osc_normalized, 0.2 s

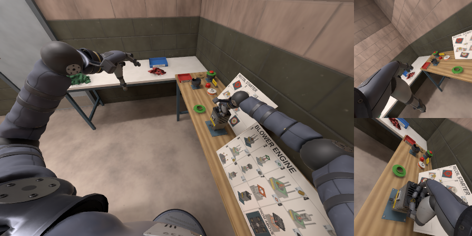R 719 -98 1033, 0 -1 -100, 97 23 0, 5, tips 18 32 106, 19 60 107, 7 45 69, -10 41 62, -22 41 56. L 518 330 1326, 47 -5 -88, -88 8 -47, 96, tips 15 13 123, 24 -106 124, 6 -106 126, -10 -40 66, -22 -39 60. Base. Camera 127 22 1556, 66 19 -72, 27 -96 0

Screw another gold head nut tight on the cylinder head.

[0.000, 0.000, 0.000, 0.000, 0.000, 0.000, 0.94, -0.035, 0.011, 0.001, 0.041, -0.017, -0.001, 0.000, 0.000, 0.000, 0.000, 0.000, 0.000, 0.000, 0.000, 0.000, 0.000, 0.000, 0.000, 0.000, 0.000, 0.000, -1.00, 0.000, 0.000, 0.000, 0.000, 0.000, 0.000, 0.000, 0.000, 0.000, 0.000, 0.000, 0.000, 0.000, 0.000, 0.000, 0.000, 0.000, 0.000]
